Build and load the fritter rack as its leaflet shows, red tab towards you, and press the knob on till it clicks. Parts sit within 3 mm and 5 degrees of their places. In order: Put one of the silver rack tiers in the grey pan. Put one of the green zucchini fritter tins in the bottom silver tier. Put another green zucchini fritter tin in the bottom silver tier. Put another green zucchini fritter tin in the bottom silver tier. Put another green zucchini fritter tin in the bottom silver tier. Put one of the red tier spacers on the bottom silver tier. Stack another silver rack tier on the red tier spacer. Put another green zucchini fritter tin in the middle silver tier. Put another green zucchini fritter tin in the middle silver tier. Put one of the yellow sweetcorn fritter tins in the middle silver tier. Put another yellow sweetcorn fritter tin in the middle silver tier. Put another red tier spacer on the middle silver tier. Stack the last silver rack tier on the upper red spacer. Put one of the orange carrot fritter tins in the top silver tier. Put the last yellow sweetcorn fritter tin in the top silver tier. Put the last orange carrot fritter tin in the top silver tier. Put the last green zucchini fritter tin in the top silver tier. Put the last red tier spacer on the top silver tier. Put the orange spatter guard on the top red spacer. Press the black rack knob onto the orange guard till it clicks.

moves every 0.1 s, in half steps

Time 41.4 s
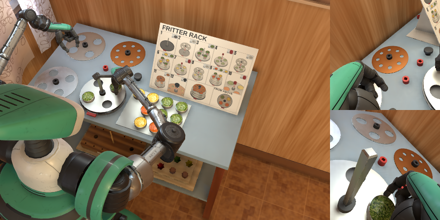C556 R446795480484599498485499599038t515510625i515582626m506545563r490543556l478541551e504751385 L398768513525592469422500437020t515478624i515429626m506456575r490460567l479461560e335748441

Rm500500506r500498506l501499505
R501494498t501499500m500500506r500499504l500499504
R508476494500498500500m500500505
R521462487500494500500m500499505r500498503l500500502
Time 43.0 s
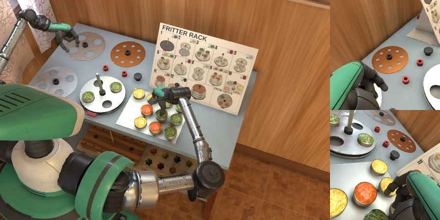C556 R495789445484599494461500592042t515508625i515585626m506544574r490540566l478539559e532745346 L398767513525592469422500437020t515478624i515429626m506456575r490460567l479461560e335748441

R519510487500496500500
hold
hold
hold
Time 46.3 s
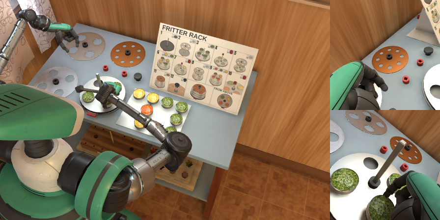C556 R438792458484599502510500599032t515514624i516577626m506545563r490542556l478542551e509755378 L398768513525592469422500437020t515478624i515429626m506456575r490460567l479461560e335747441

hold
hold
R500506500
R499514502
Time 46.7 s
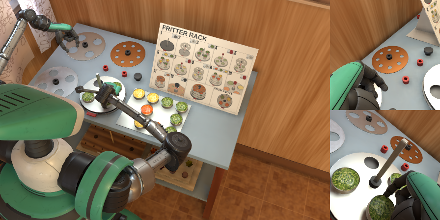C556 R438793458484599502510500599032t515514624i516577626m506545563r490542556l478542551e509755378 L398768513525592469422500437020t515478624i515429626m506456575r490460567l479461560e335747441

R499516502
R500512500t502512499i501489498
R500508500t500504500i500496500
Rt500499500i500501500
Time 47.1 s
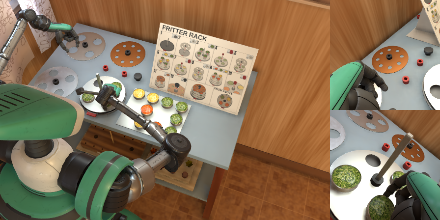C556 R438795458484599502510499599033t515513624i515578626m506545563r490542556l478542551e509757378 L398768513525592469422500437020t515478624i515429626m506456575r490460567l479461560e335747441

hold
Rt500499500i500502500
Rt500498500i500502500
Rt500494500i500506500m500500502r500499501l500499501
Ri500506500m500499506r500497503l500500503
Rt500498500m500498507r500499506l500499504
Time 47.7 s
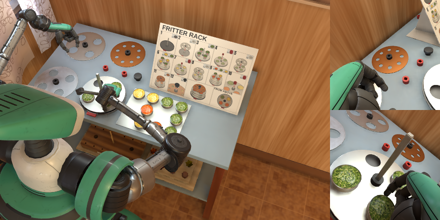C556 R438795458484599502510500599042t515507624i515584626m506544565r490541558l478541552e508757378 L398768513525592469422500437020t515478624i515429626m506456575r490460567l479461560e335747441

R504492498m500499507r500499505l501497504 L511502493t500504500i500496500
R512474495502496501500m500500505l501498504 L539506478503500503500t500509500i500490500
R533464488500492503500r500500502l501499504 L570512462506500505500t500514500i500486500
R566474480500488503500m500500502r500500502 L590516450508500506500
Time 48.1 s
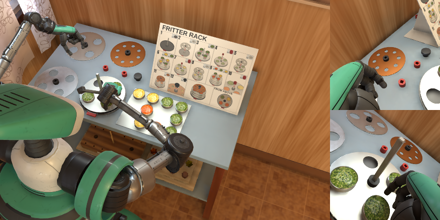C556 R441791457483599502508499600042t515508624i515586626m506543573r490540563l479539558e511755376 L405769509524593471422500437033t515486624i515419626m506456575r490460567l479461560e335750440

R594492471497484503500r500500502e569478432 L600516445509500508500t500506500
R609500465497482503500r500500502e572474419 L601518444509500508500
R613496467499482504500e564472413 L603518445509498508500
R613490467499482504500e554470412 L601518446508498506500
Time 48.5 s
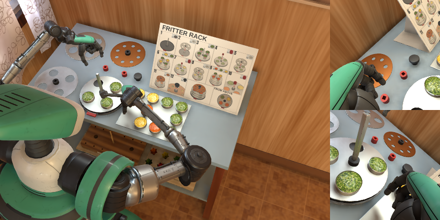C556 R461790451481598499496500600042t515508624i515586626m506543574r490540565l479539559e525750361 L425773498519595476423499437042t515492624i515414626m506456575r490460567l479461560e340754440

R612488468499480504500e545466418 L601516446511500506500
R612486468499480504500 L601516446511500506500
R613486467499482504500 L603516448509500508500
R613486467497482503500 L603518450509500508500
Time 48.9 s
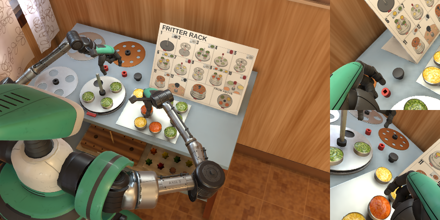C556 R484787444479598497483500599042t515508624i515586626m506543574r490540566l479539559e533744344 L446777487514597482423500437042t515492624i515414626m506456575r490460567l479461560e351757442

R612486468497482503500 L603518450509500508500
R612486468499482504500 L602518449511500506500
R612486468499480504500 L602518449511500506500
R612486468499480502500 L602522449509500508500e582498498
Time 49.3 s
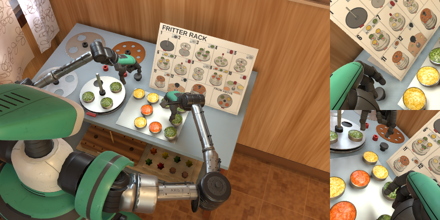C556 R508784437477597493470500596042t515508624i515586626m506543574r490540566l479539559e535740335 L467781477509599489422500437042t515492624i515414626m506456575r490460567l479461560e367758443

R607486471499482502500 L603522448509500508500e588494495
R592488477500484503500 L602522449511500506500e588494487
R567492482500488503500 L600522448509500505500e592492480
R533496491 L600522448509500505500
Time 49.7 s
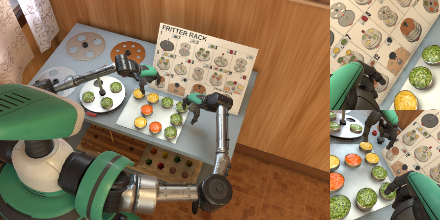C556 R527782431476597491460499592042t515508624i515586626m506543574r490540566l479539559e536739333 L488785467504600495422500437042t515492624i515414626m506456575r490460567l479461560e386757440

L591524453508500506500
L568524465507500504500
R498500499 L542522478506500502500
L518514491
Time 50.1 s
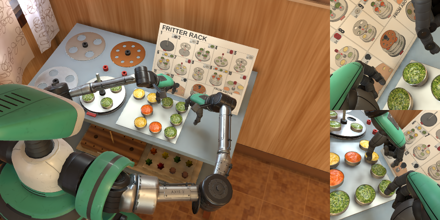C556 R528782431477597490459500591042t515508624i515586626m506543574r490540566l479539559e536739334 L503790459500600500422500437042t515492624i515414626m506456575r490460567l479461560e400755435

hold
hold
hold
L498516499t500497500i500503500
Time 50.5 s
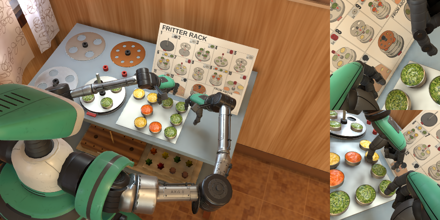C556 R528782431477597490460500591042t515508624i515586626m506543574r490540566l479539559e536739333 L504791459500600500422500437042t515492624i515414626m506456575r490460567l479461560e401755434

L498532499t500495500m500500499r500500499l500500499
L497540500t500498500i500501500l500499500
L497534500t500498500i500502500l501500500
R500498500 L497522500t500494500i500506500m500500499r500500498l500500499
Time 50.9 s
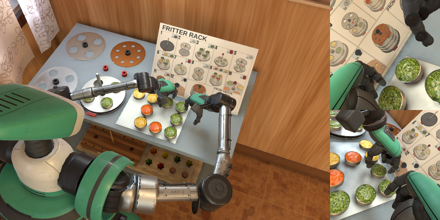C556 R528782431477597490460500591042t515508624i515586626m506543574r490540566l479539559e536739333 L503798459500600500422500437037t515489624i515417626m506456574r490460566l479461560e400757433

L498512499t500497500i500504500m500500501r500500501l500501500
L500504500t501496500i500505500m500500501r500500501
Lt500498500
Lt501492499i501509499m500500498r500499498l500499498
Lt501486498i501514498m500500497r500500497l501499497
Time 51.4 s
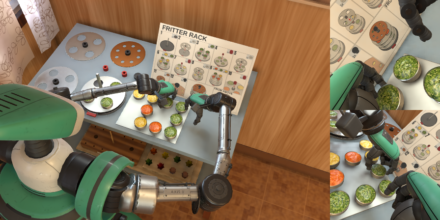C556 R528782431477597490460500591042t515508624i515586626m506543574r490540566l479539559e536739333 L503800459500600500422500437032t515486624i515421626m506456574r490460566l478461559e400758433

L500496500m500500497r500500497
L496478502t501484498i501515498m500500497r500500497l501499497
L492456506m500500497r500500497
L478442521m500500497r500500497l500500498
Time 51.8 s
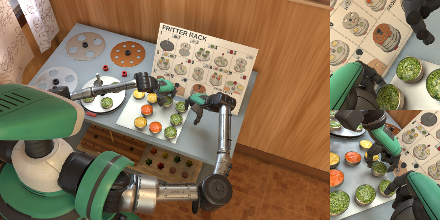C556 R528782431477597490460500591042t515508624i515586626m506543574r490540566l479539559e536739333 L502796459500600500422500437031t515485624i515421626m506456570r490460562l479460555e399757434

L462436536m500500497r500500497l500500498e473476530
L449432549e461474535
L441432555m500500497r500499497l500499498
L436436559
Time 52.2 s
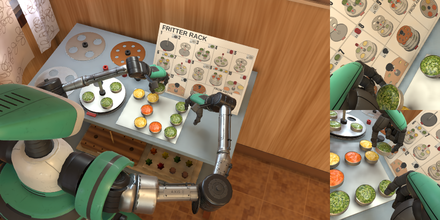C556 R528782431477597490460500591042t515508624i515586626m506543574r490540566l479539559e536739333 L493782469500600500422501437031t515485624i515421626m506456566r490460558l479460553e392753440

L432442560t500485498m500500497l500499498
L426452561m500499498r499499499l500499499
L419468560
L413488558
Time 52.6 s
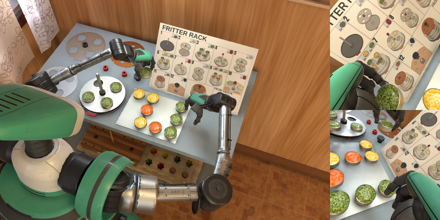C556 R528782431477597490460500591042t515508624i515586626m506543574r490540566l479539559e536739333 L478773481500600501422501437031t514485624i515421626m506455563r490458557l478458551e381750445

L407504556m500499499r500498499
L405516552e422506506
L406526544
L405532530
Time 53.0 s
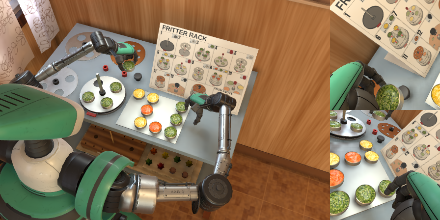C556 R528782431477597490460500591042t515508624i515586626m506543574r490540566l479539559e536739333 L459775492500600501422501437031t514485624i515421626m506454562r490457556l478458551e365752446

L402536515
L399536497
L400538482
L405538471
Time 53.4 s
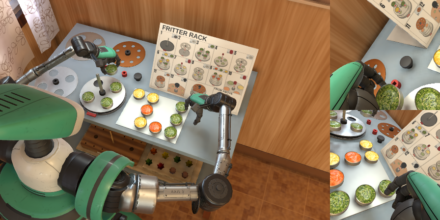C556 R528782431477597490460500591042t515508624i515586626m506543574r490540566l479539559e536739333 L439783492500600501422501437031t514485624i515421626m506454562r490457556l478458551e346756441

L412538469
L434538474
L457534483
L481520492
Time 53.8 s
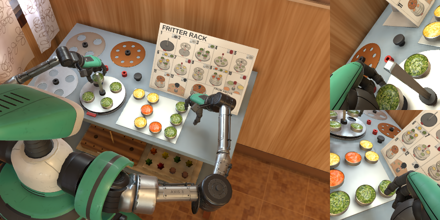C556 R528782431477597490460500591042t515508624i515586626m506543574r490540566l479539559e536739333 L425791487500600501422501437031t514485624i515421626m506454562r490457556l478458551e331756435

L494508498
hold
hold
L501510498
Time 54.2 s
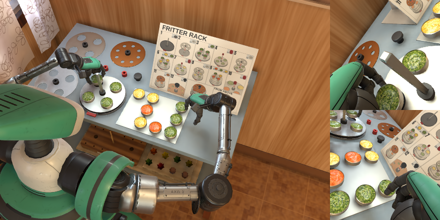C556 R528782431477597490460500591042t515508624i515586626m506543574r490540566l479539559e536739333 L424792487500600500422500437031t514485624i515421626m506454562r490457556l478458551e330756434

L503518500
L503522500
L502516501t501489499i501512499
L501510498t500496500i500504500
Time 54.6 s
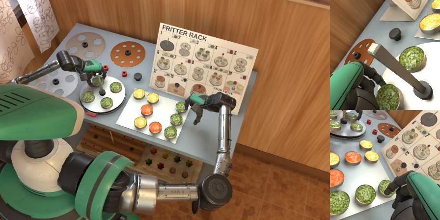C556 R528782431477597490460500591042t515508624i515586626m506543574r490540566l479539559e536739333 L424796487500600500422500437032t514485625i515421626m506454562r490457556l478458551e330757434

L501504498t500501500i500499500
Lt500501500i500499500
Lt500502500i500498500
Lt500502500i500498500
Lt500505500i500495500m500501502r500501501l500501501
Lt501505500m500502506r500501502l500500503
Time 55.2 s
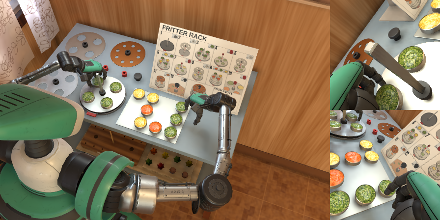C556 R528782431477597490460500591042t515508624i515586626m506543574r490540566l479539559e536739333 L424796487500600500422500437038t514489625i515417626m506455563r490457556l478458551e330757433

Lm500502507r500502506l500501504
L500492500498500499500m500501507r500501504l501503504
L503474503497500497500m500500506r500503504l501502504e499488507
L511458509492500494500t500496500i500502500r500501505l501501504
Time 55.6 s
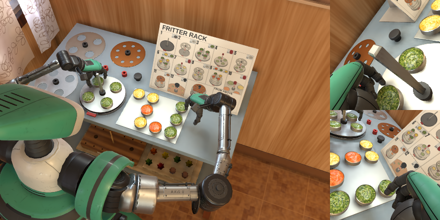C556 R528782431477597490460500591042t515508624i515586626m506543574r490540566l479539559e536739333 L425794487501600499422500437042t515492625i515415626m506457572r490460562l479461556e330756434

L532454524486500489500t500490500i500508500
L552464541482500485500t500489500i500510500l500500502
L568484559478500482500t500490500i500511500
L574502564475500480500t500499499i500503499
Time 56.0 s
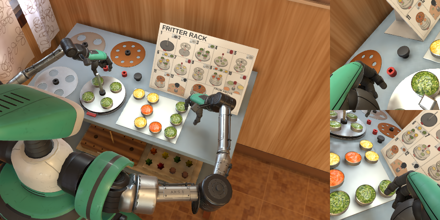C556 R528782431477597490460500591042t515508624i515586626m506543574r490540566l479539559e536739333 L434787494510599487422500437025t515481625i515425626m506457574r490460566l478461560e342757440

L581516556474500478500t500502500i500502500
L578522541475500480500t500498500i500503500
L563528524483500483500i501505500
L541526510489498488500t500499500i500502500
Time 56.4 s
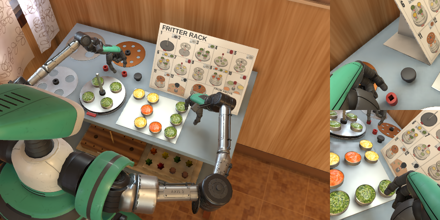C556 R528782431477597490460500591042t515508624i515586626m506543574r490540566l479539559e536739333 L450791503523593470422499437022t515480624i515429626m506457574r490460566l478461560e361757443

L519518502t500498500
hold
hold
hold
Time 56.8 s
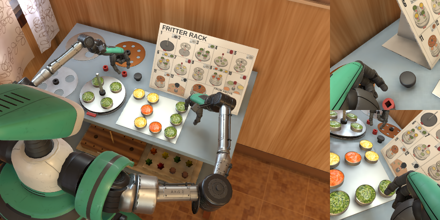C556 R528782431477597490460500591042t515508624i515586626m506543574r490540566l479539559e536739333 L453793503526591468423500437020t515478625i515429626m506457574r490460566l478461560e364758443

L497516503t500497500i500503500
L496530505t500495499i500506499
L497536503t500498500i500502500
L499530502t500497499i500504499
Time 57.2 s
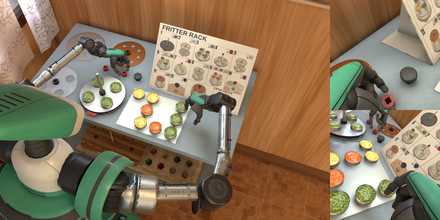C556 R528782431477597490460500591042t515508624i515586626m506543574r490540566l479539559e536739333 L452798504526591468423500437015t515474624i515432625m506457574r490460566l478461560e365759442

L499520502t501493499i501508499m500500498r500500498l501499498
L500512500t500497500i500504500m500500501r500500501l501500500
L500504500t500502500i500499500r500500501
Lt500496499i501504499m500500501r500499500l500501500
